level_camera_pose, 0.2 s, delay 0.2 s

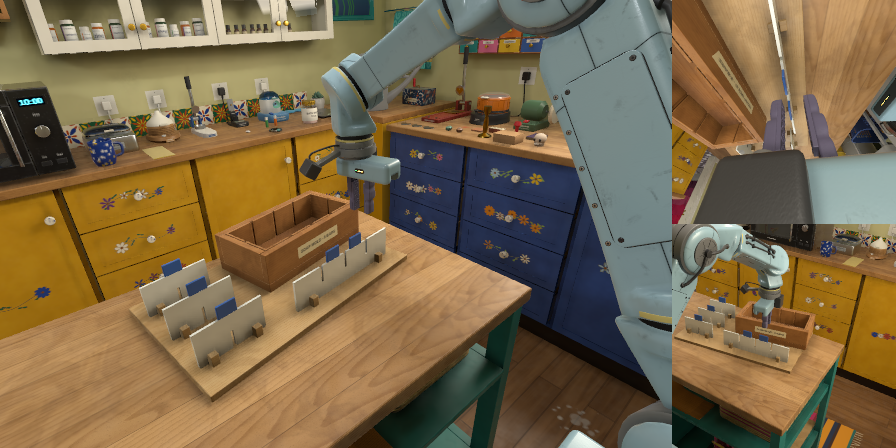R 24 264 617, 1 100 0, 76 -1 -65, 20. Base. Camera 1279, -2 44 90, 100 5 0
R506566404501600500576499435020 B500500500

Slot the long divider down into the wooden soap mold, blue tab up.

R503571405501600500573499432020
